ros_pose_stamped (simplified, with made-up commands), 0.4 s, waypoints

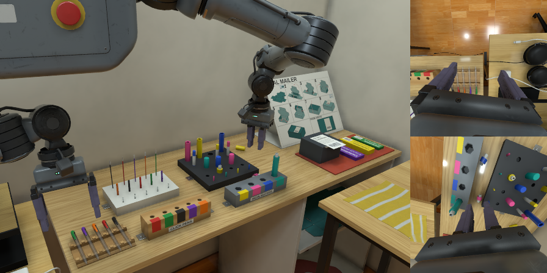R 199 -605 149, 0 -1 -100, 81 59 0, 26. L -11 -13 170, -24 -6 -97, 4 100 -7, 94. Base. Camera -661 -22 624, 83 -38 -40, -41 -91 2
right_pose: {position: {x: 0.1988, y: -0.6051, z: 0.1492}, orientation: {x: 0.452, y: 0.892, z: -0.004, w: 0.002}}
right_gripper: {position: 0.0256}
left_pose: {position: {x: -0.0113, y: -0.0130, z: 0.1703}, orientation: {x: -0.025, y: -0.992, z: 0.032, w: 0.118}}
left_gripper: {position: 0.0940}
base: {forward: 0.0000, left: 0.0000, turn_left: 0.000}

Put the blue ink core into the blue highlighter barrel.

right_pose: {position: {x: 0.2702, y: -0.5303, z: 0.1316}, orientation: {x: 0.216, y: 0.976, z: -0.002, w: 0.002}}
left_pose: {position: {x: -0.0113, y: -0.0127, z: 0.1701}, orientation: {x: -0.025, y: -0.992, z: 0.032, w: 0.118}}
base: {forward: -0.0001, left: 0.0000, turn_left: 0.000}
